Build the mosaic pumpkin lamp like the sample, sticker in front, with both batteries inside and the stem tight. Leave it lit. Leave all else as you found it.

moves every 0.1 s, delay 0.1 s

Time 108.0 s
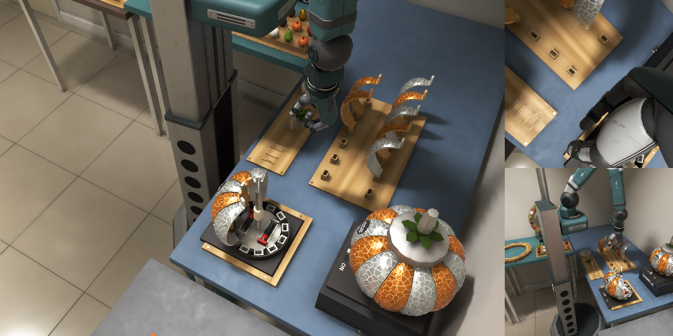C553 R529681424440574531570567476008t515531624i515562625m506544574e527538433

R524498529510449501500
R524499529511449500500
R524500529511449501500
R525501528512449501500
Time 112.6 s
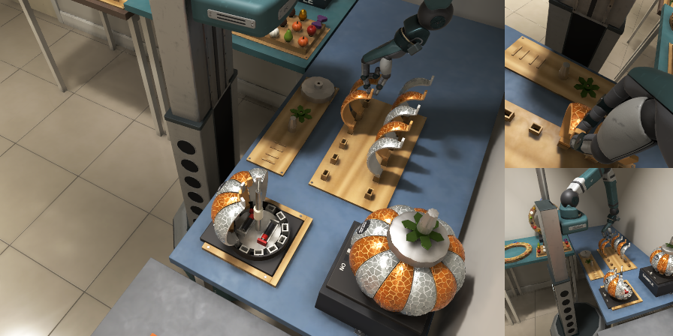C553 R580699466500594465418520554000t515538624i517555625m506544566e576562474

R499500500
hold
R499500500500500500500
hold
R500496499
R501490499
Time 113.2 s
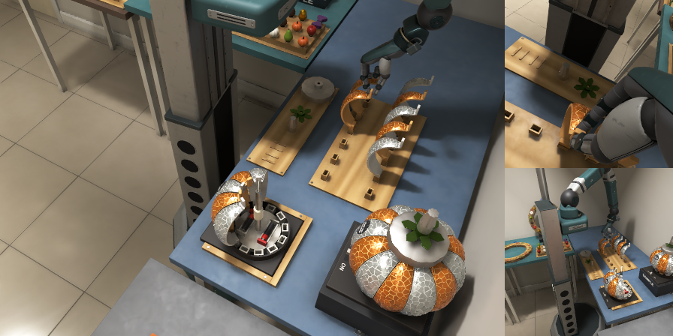C553 R580699466500594466418520554000t515538624i517555625m506544563e575562474

R498487501
R493489504
R489492506500498500500
R488494508500497500500
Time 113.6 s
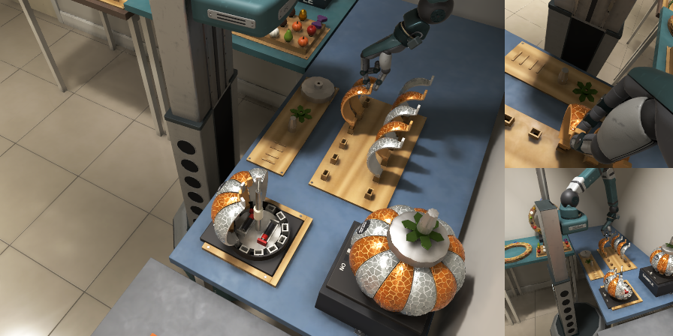C553 R579695466500594465418520554000t515538624i517555625m506544563e573558475

R488495507
R489496506500498500500
R488493500499502499500
R488487490497510497500
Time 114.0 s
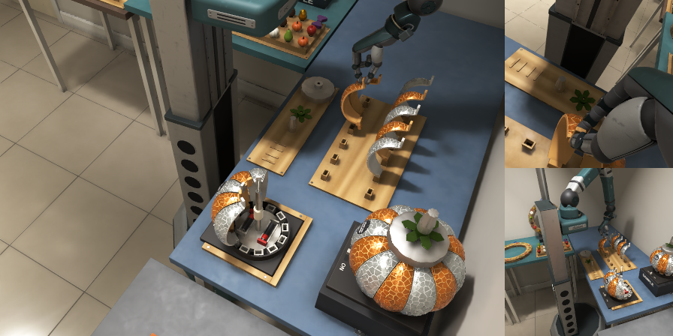C553 R574693470502594465416520551000t516539624i517555625m506544563e571555478

R486485477494520494500
R484488464491532492500
R483492454488541490500
R483495448487547489500
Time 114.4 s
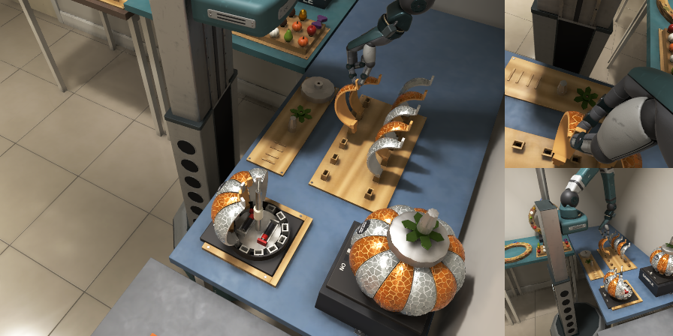C553 R567687460498590457437532570000t516539624i517555625m506544563e564547469

R483495447487549489500
R484495447487550490500
R485495447488550490500
R485495447488549491500
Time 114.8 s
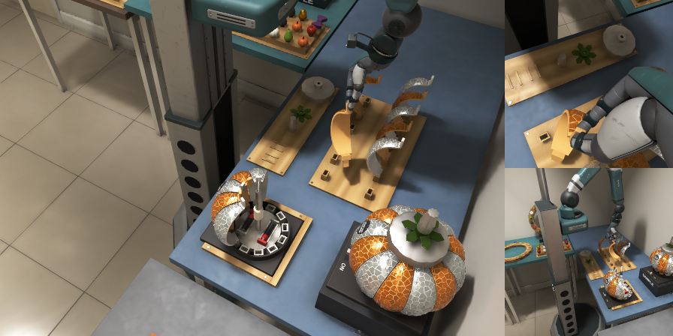C553 R558685435476583449505553585000t516539624i517555625m506544563e552542450

R483495447489549491500
R481496446489549491500
R479497446490549491500
R475498446491549491500
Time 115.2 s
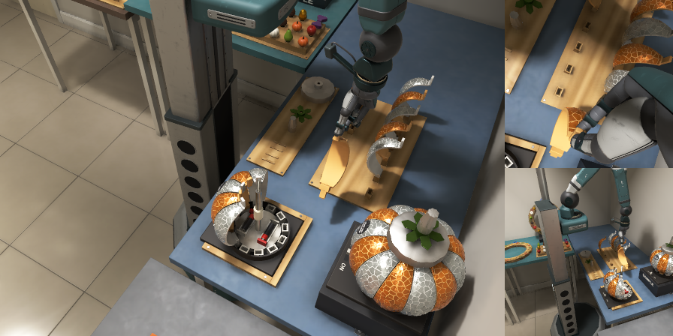C553 R549683412452580464565560547000t515539624i517555625m506544563e538540438

R472498447491550491500
R469499448492550490500
R466500449493550490500
R463501452494550490500
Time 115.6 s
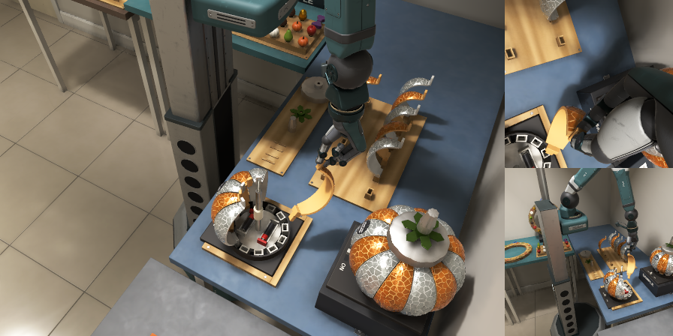C553 R537682390447585494583551479000t515539624i517555625m506544563e525542428

R460502454495550489500t503509497m500501499
R458502455495550488500
R456503456494550487500
R455504457494550486500
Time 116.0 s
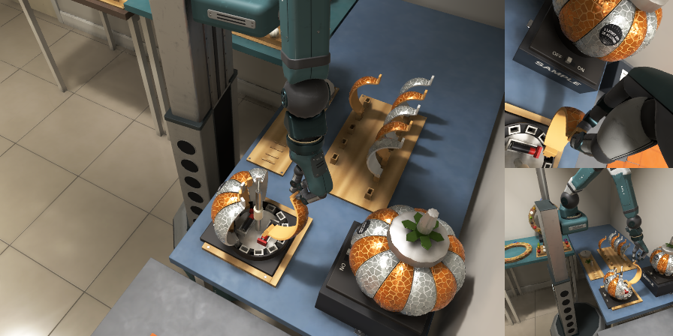C553 R521683371469593522551535421000t516539624i517555625m506545563e512545420

R453504459494550486500
R451503463496550485500
R453503473498547486500
R457503486502542487500
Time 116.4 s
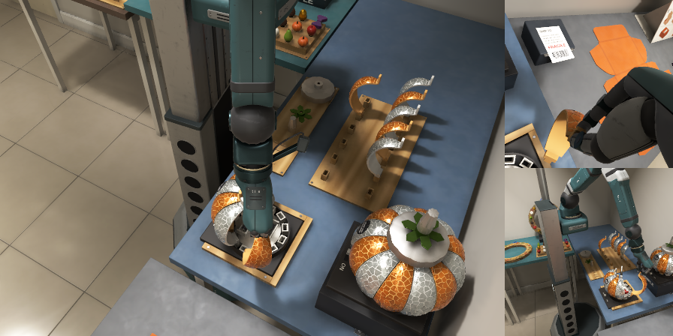C553 R502685354509597524486525404000t516539624i517555625m506545563e499551414

R467504498505533490500
R479506506505521494500
R489506508503510497500
R496504506
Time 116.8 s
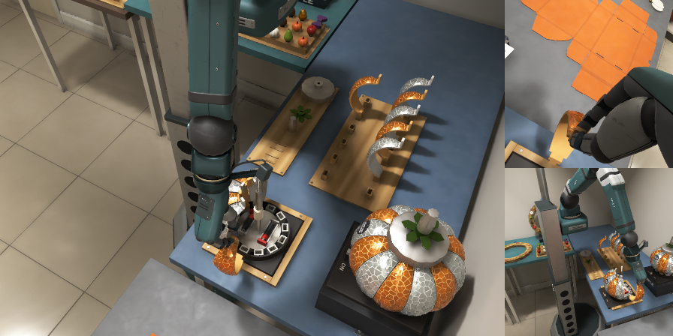C553 R489687352535592518446535423000t517539624i517555625m506545563e491554413

R500502503
hold
hold
R502501504500499501500t500508497
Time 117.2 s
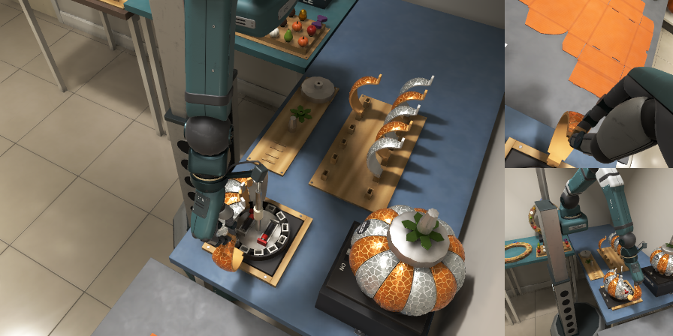C553 R489688353536592518444536425000t517539624i517555625m506545563e490554413

R505502508499498501500
R507504511498497501500
R508506514498496501500
R507506512499497501500
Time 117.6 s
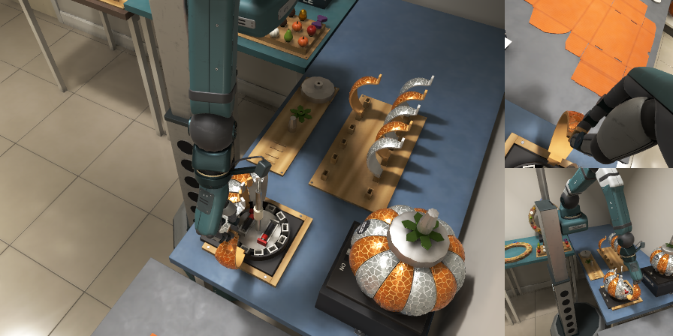C553 R490689356535592517446535423000t516539624i517555625m506545563e491554413

R505505508
R502504504500499500500
hold
hold
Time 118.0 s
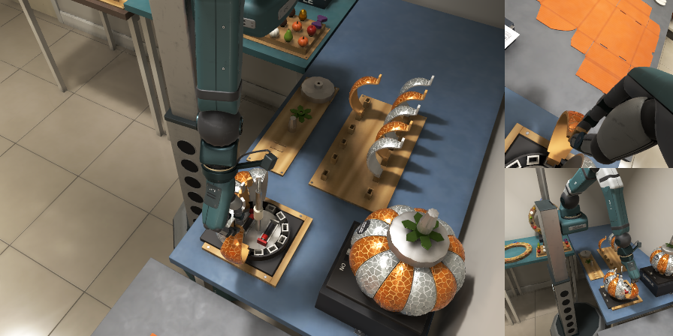C553 R493691360533593518449533421000t516539624i517555625m506545563e492554413

R500499500
hold
R501502501
R501505501
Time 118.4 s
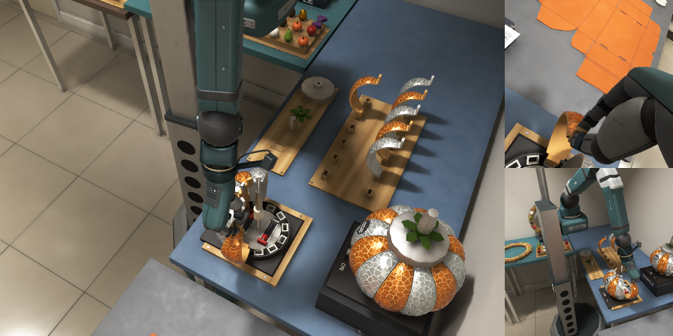C553 R493691360533593518449533421000t516539624i517555625m506545563e492554413

R501506500
R501506500
R500504501
hold
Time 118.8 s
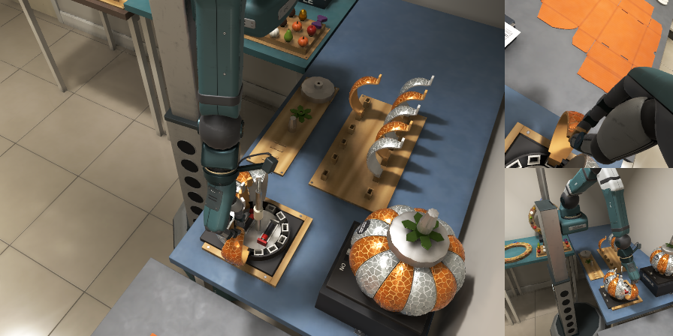C553 R493694360533593518449533421000t516539624i517555625m506545563e492556411

hold
hold
R502500507
R505500514
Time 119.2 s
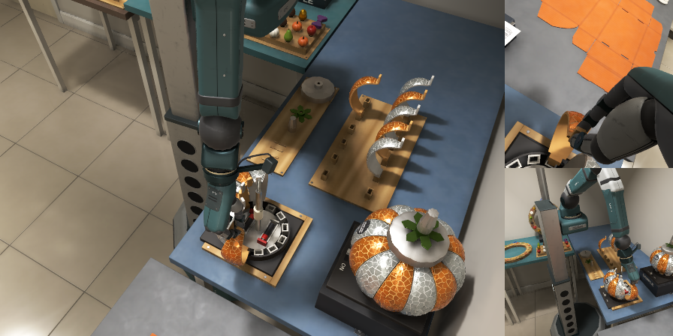C553 R493694361533593517449533421000t516539624i517555625m506545563e492556411

R506500518
R506501518
R505502515500500500500
R505503513
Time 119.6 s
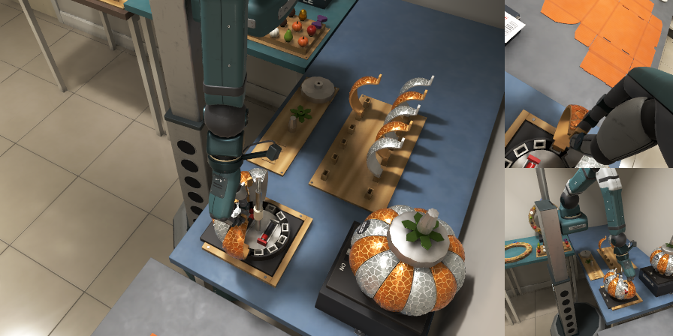C553 R495694368534593517449533421000t516538624i517554625m506545563e493554413

R504504512
R504505510
R504506509
R503507508
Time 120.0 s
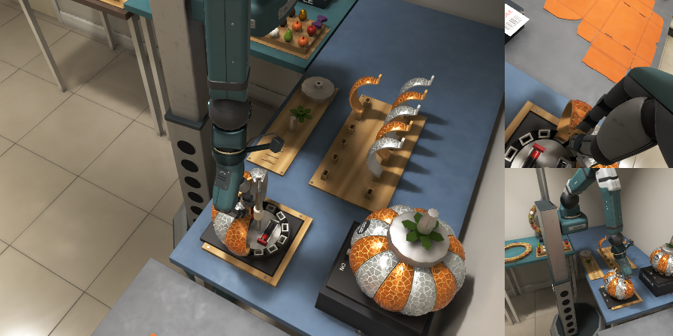C553 R497695372534593517449533421000t516537624i517553625m506545562e493553413

R502508507500501500500
R502508506t502511497i500492498
R501506503
R501502501t502512496
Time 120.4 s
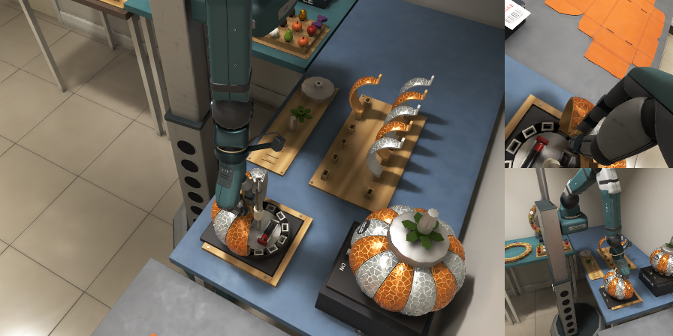C553 R498698375534592517449533421000t516536624i516553625m506545562e494555412

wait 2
Rt502509498i501495498
R500499500t500503499i500498499
R500497500t500499500i500501500
R500496500t500497500i500503500
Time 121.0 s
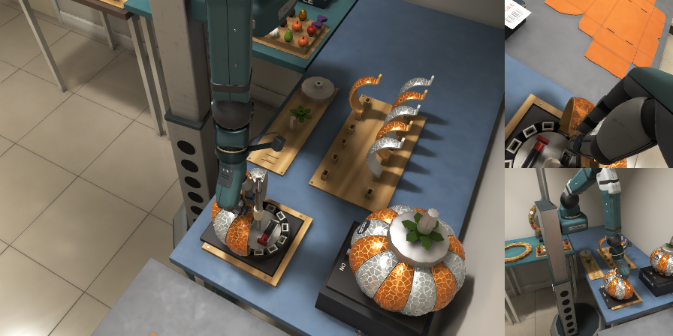C553 R498698375534592517449533421000t515536625i516553625m506545562e494555412

R500494500t500495500i499505500
R499492499501499500500t500494500i499508500m500499505
R495486494503496501500t500497500m500499504
R494481490505491503500t500500499m500499508
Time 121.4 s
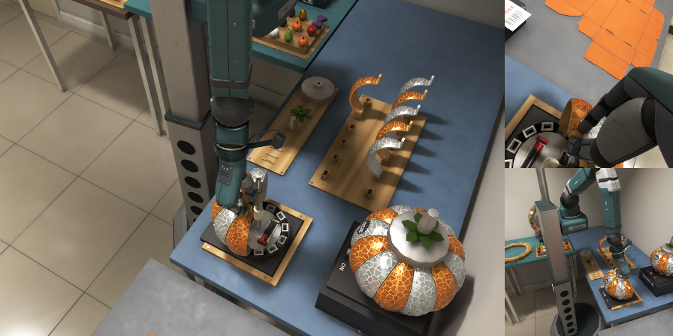C553 R498695375534592517449534421006t515531625i516558625m506545563e494553413

R504485494508476506500t500502500m500500504
R518492501511461508500m500501504
R532497509511454508500m500500502
R540500516510451507500m500500502
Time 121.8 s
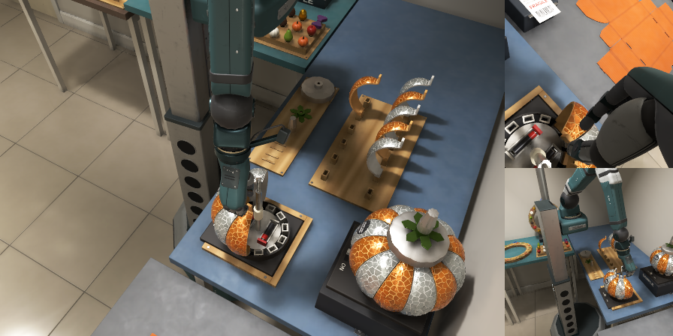C553 R499689374516591537476540412008t515531625i515563625m507544570e496549416

R542501520509450506500m500500502
R541501521508450505500m500500502
R541502521508450504500
R541502522508450504500
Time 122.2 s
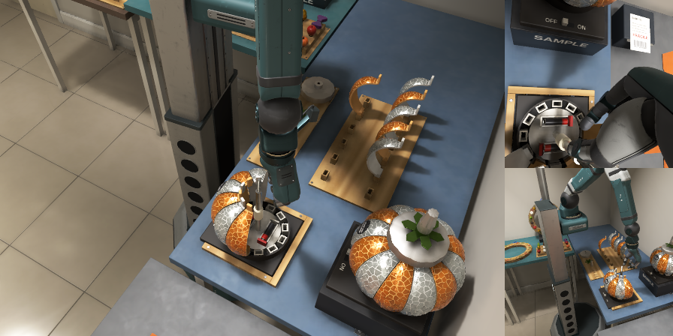C553 R514689382474585546537553423007t515531625i515563625m507544573e509550416

R539501522508451503500m500500501
R538501523508450502500
R537501523509450502500
R535501523509451501500
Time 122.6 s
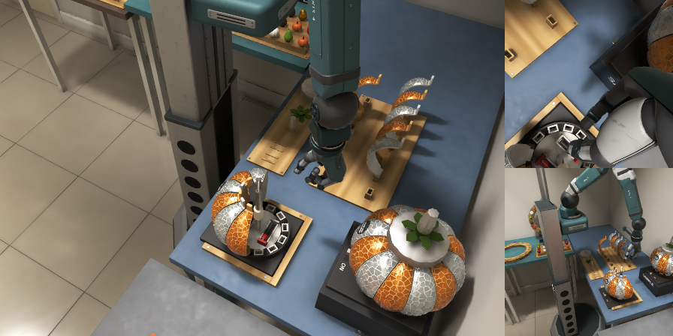C553 R531689391442579522575562476007t515531625i515563625m507544574e525551419

R534501523509450501500
R533501523510450500500
R533500523511451500500
R532500522512451500500
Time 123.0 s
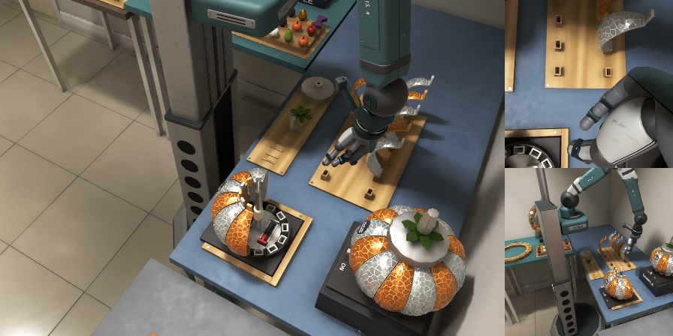C553 R547690400438577485567561542007t515531625i515563625m507544574e539553424

R532500521513451499500
R532500520513452498500
R533500520515452498500
R533500520516452498500
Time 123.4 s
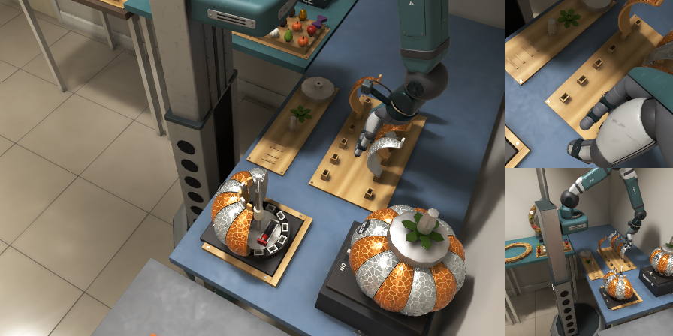C553 R563690409461583461517548586007t515531625i515563625m507544574e552555432

R535500519518452498500
R536499518519454498500
R536496516520456498500
R534495514520461499500
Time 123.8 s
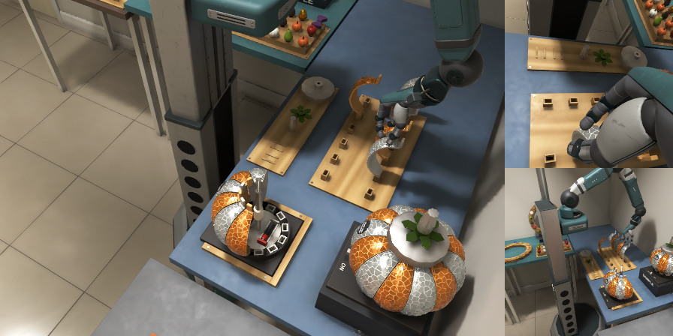C553 R580690418491594468452525584007t515531625i515563625m507544574e562560440

R525502508514474500500
R514510503508487500500
R505508500503495500500
hold
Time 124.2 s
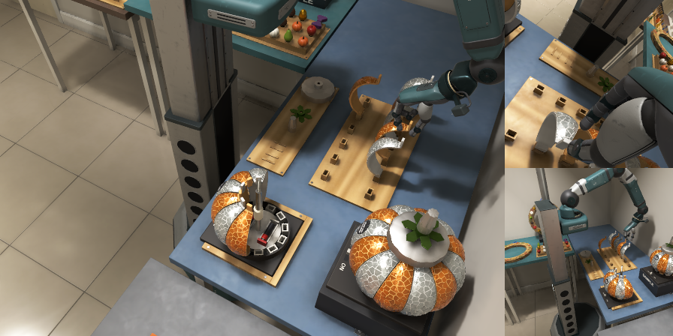C553 R591691423501599488422508562007t515531625i515563625m507544574e568568442

R499500500
hold
R500501500
R500508499
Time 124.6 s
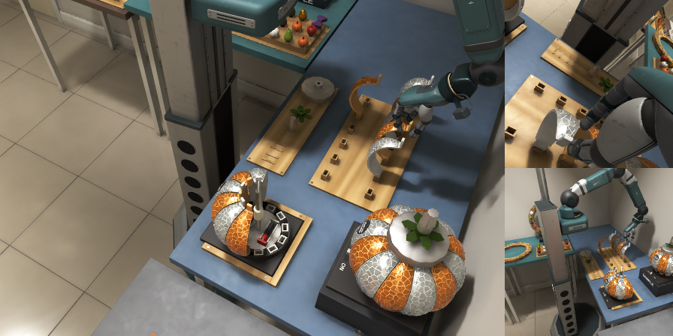C553 R592692423501599488421508561007t515531625i515563625m507544574e568568442

R499515498
R499517498
R499515498
R499509499
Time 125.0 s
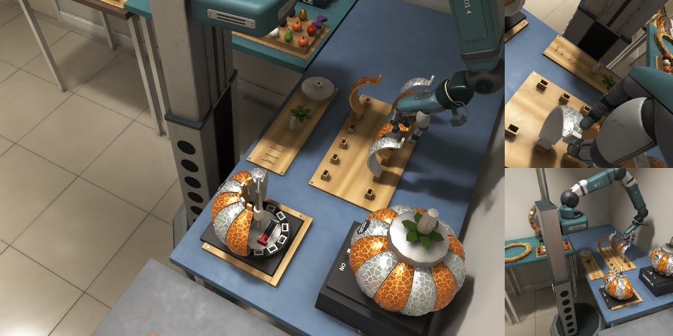C553 R591697422501599488421508561007t515531625i515563625m507544574e569572441

hold
R500500500500500500500
Rt500506500i500495500
hold
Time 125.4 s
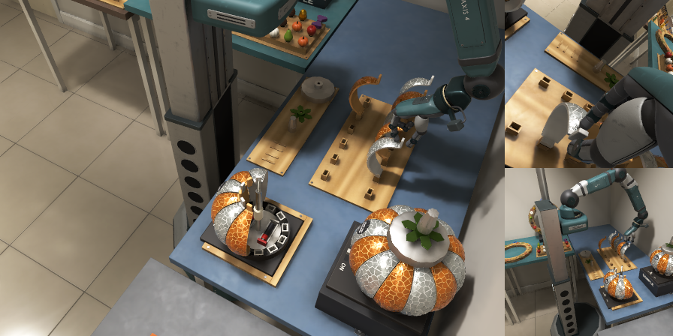C553 R591699422501599488421508561007t515532625i515563625m507544574e570574441

Rt500506500i501495500
Rt500506500i501495500
Rt500506500i501495500
Rt500501499i500495500
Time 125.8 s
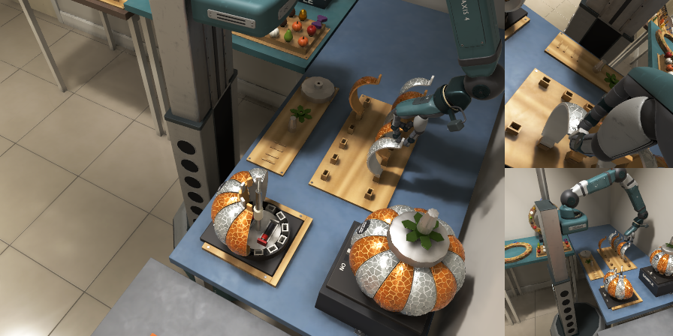C553 R591699422501599488421508561000t515538625i516557626m507544574e570574441

Rt500505498i500496498
Rt501509497i501493497m500500498
Rt502514495i502490495m500500497
Ri502490496
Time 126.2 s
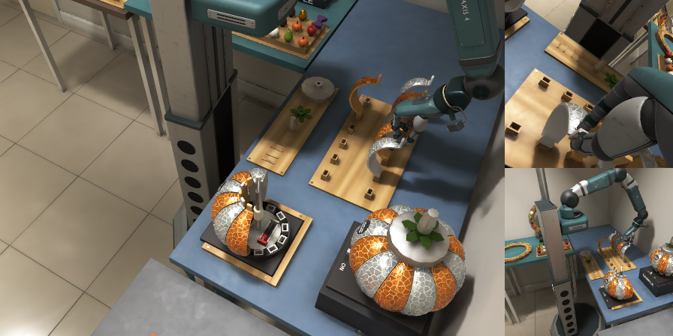C553 R591699422501599488421508561000t515539625i516556625m507544573e570574441

Rt501512496m500500497
Rm500500497
Rm500500497
hold
Rm500500497
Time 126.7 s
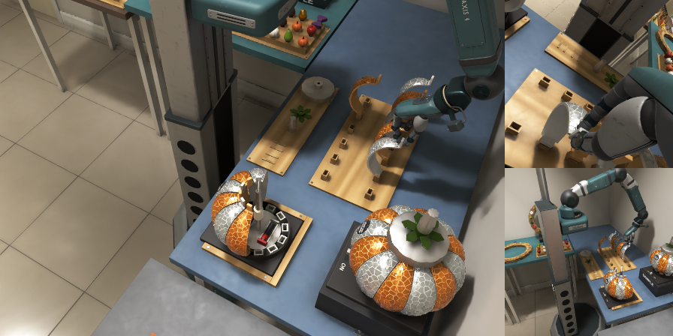C553 R591699422501599488421508561000t515540624i517556625m507544568e570574441

R500498500
R501493500
R501488499m500500497
R498488501
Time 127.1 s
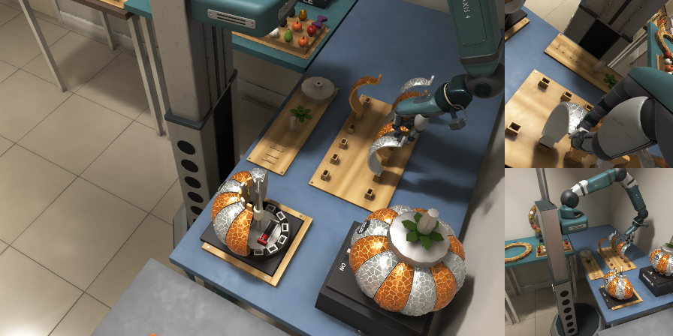C553 R591697422501599488421508561000t515540624i517556625m507544566e570573441

R494490503
R493491504
R492490504499501500500
R488486499496507501500
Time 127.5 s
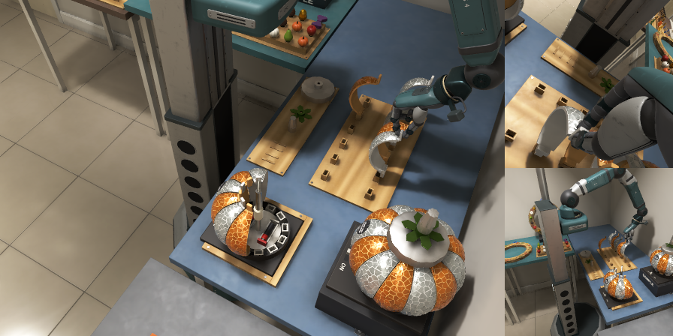C553 R589693423501599488422508561000t515540624i516556625m507544564e568568442

R483483493492515502500
R477483485487526503500
R473485478483536504500
R471487473481543504500
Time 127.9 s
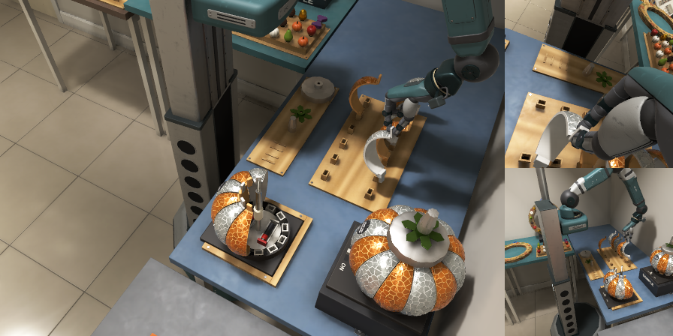C553 R580686418493596474443517580000t515541624i516557625m507544564e562560441

R471490471481547505500
R471491471482548505500
R472492470483548504500
R473493469484548503500
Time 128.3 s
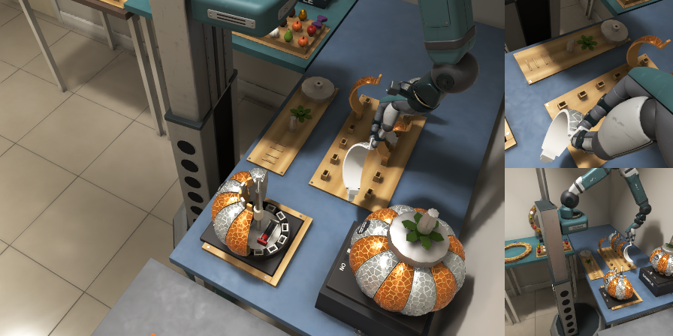C553 R566681405463586464505541591000t515541624i516557625m507544564e552554434

R473494469485548503500
R473496468486548502500
R473497466486548501500
R473499465487548500500
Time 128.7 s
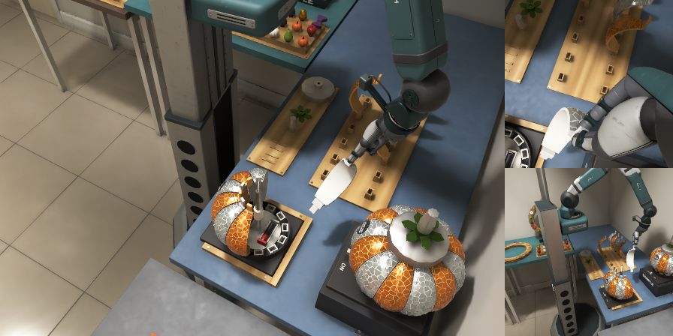C553 R552679391439577483560559554000t515541624i516557625m507544564e540552426

R472501464487548500500
R470502463487548498500
R469504462487548497500t502510497m500501499
R468505462487548496500
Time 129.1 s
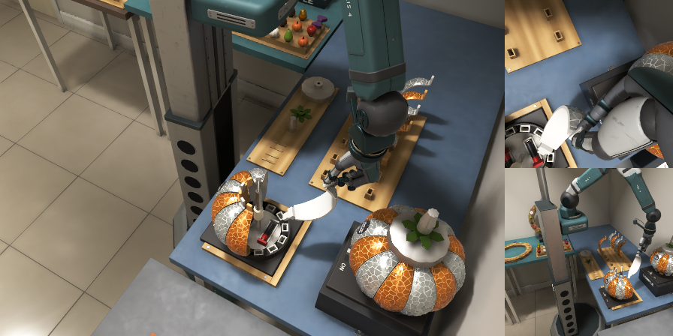C553 R539679376439578515577562488000t515541624i516557625m507544564e528552420

R468506461486548494500
R467507460485548493500
R465508459485548491500
R462507462487546491500
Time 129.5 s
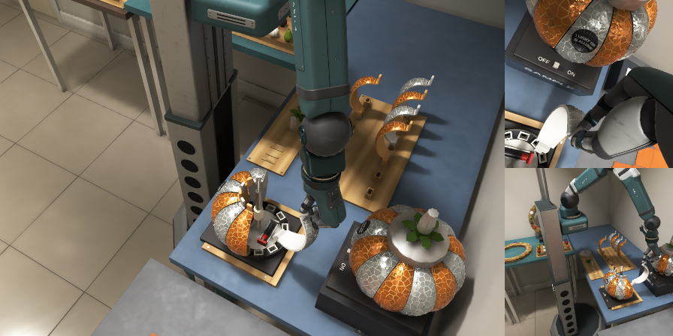C553 R525683359467588535549547426000t515541624i516557625m507545563e516553414

R460506466490544491500
R461505476496537492500
R465505488501528495500
R474505498503517497500
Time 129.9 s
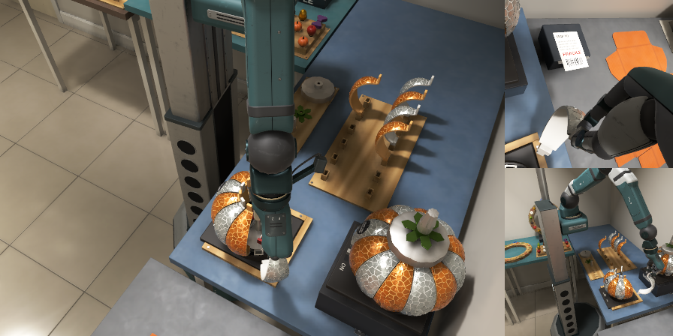C553 R510686346501593536500536407000t515541624i516557625m507545563e505557410

R483506504503509499500
R492505506502503500500
R498503504
R500501502
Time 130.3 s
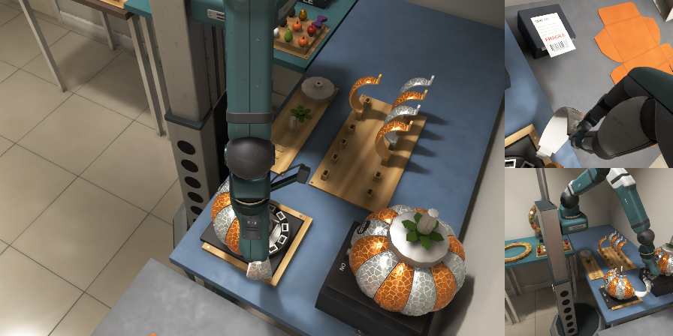C553 R504688348508592539489539409000t515541624i516557625m507545563e500559409

hold
R500500500
hold
R501500501
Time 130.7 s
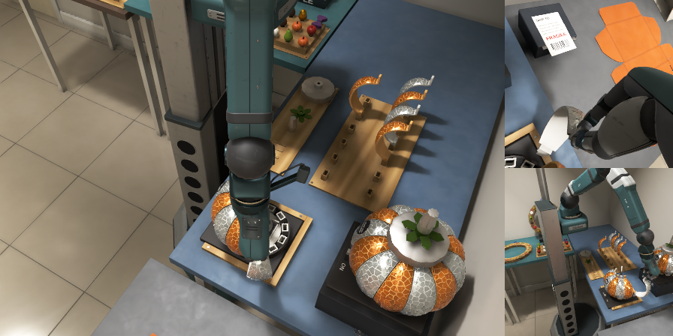C553 R504688348507592539490539409000t515541624i516557625m507545563e500559409

R501500505
R501501509499499500500
R502504514498499500500
R502506517498500500500
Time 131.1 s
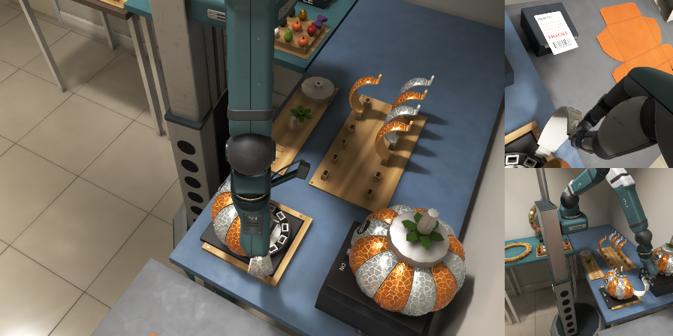C553 R504689351507592538490538408000t515541624i516557625m507545563e500558409

R502507515498500500500
R501506510
R500503505
hold
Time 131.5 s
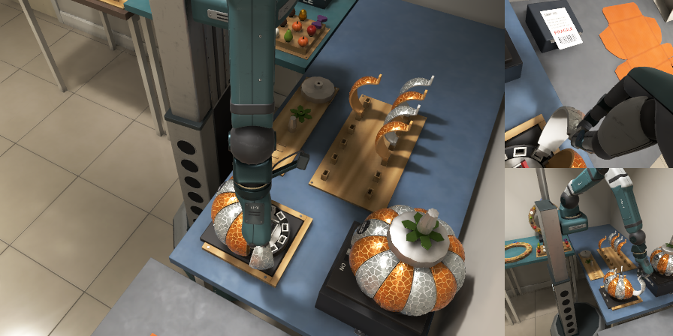C553 R505692356507593535490536407000t515541624i516557625m507545563e501557410

hold
R500502499
R500505499
R499507499
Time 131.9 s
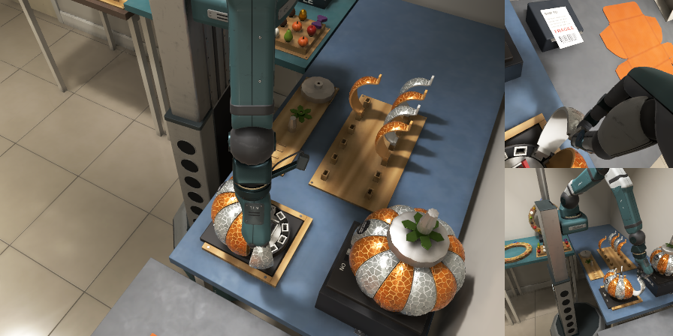C553 R505692356507593536490536407000t515541624i516557625m507545563e501557410

R499507500
R500504500
hold
hold
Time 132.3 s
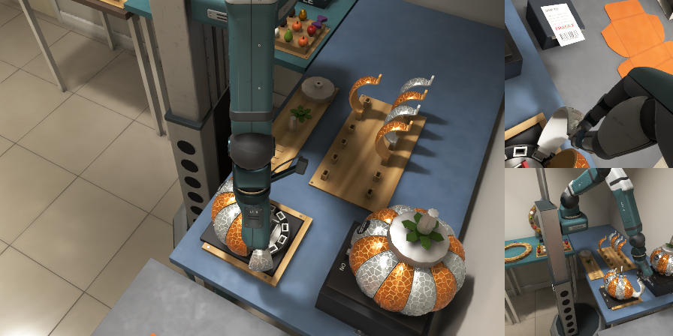C553 R505695356507593536490536407000t515541624i516557625m507545563e500559409

hold
R499499508
R499499516
R499499520
R499500521
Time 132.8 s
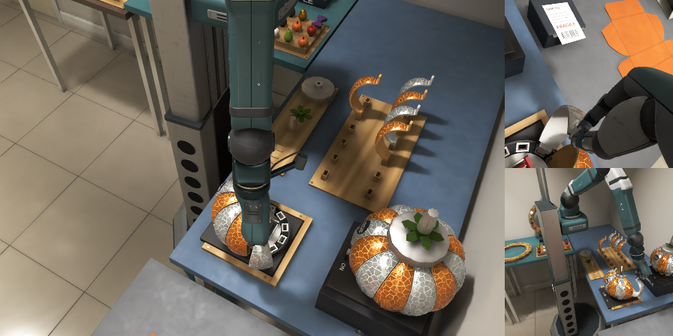C553 R505694359507593535490536407000t515541625i516556625m507545563e500557410

R499501519
R498502516
R498503514
R499504512
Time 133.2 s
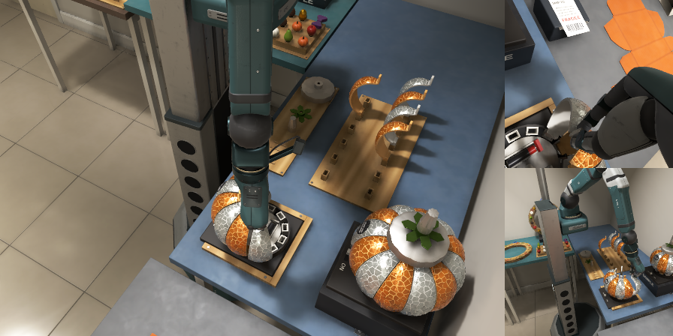C553 R504694367507593535490536407000t515540625i517556625m507545563e500554412

R500506510
R500507509
R499508508
R499509507500499500500
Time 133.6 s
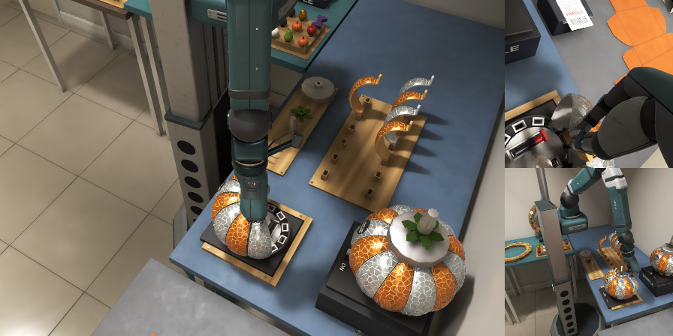C553 R504696372507593535490536407000t515538625i517555625m507545563e500554412

hold
R500503502
hold
hold
